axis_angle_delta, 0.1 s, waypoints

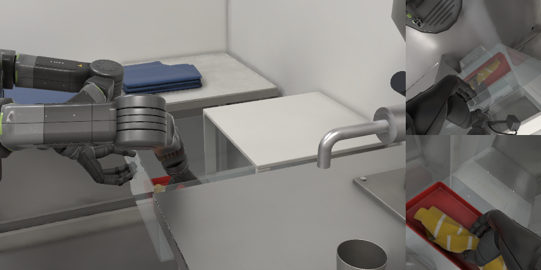R 497 -65 30, -34 13 -93, 94 14 -32, 33, tips 17 15 125, 21 64 125, 3 62 127, -13 60 122, -28 90 109. L 383 -57 181, 99 0 -10, 10 -1 99, 14, tips 15 -26 124, 21 -57 126, 4 -54 125, -12 -60 121, -27 -61 109. Base. Camera 204 -1168 749, 29 86 -41, 94 -33 -3

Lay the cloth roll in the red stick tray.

right position: -0.1 0.0 -0.2; rotation: -0.55 -0.48 0.68 0.3; gripper: 1.9; thumb: -0.1 1.6 -0.3; index: 0.0 -0.5 -0.1; middle: 0.1 -0.7 -0.3; ring: 0.0 -0.2 -0.1; little: 0.0 0.0 0.0
left position: 0.0 0.0 0.0; rotation: -0.75 0.45 0.49 0.6; gripper: 0.0; thumb: 0.1 -1.1 -0.3; index: -0.1 0.9 -0.3; middle: 0.0 0.1 0.0; ring: 0.0 0.1 0.0; little: 0.0 0.0 0.0
base: 0.0 0.0 0.0
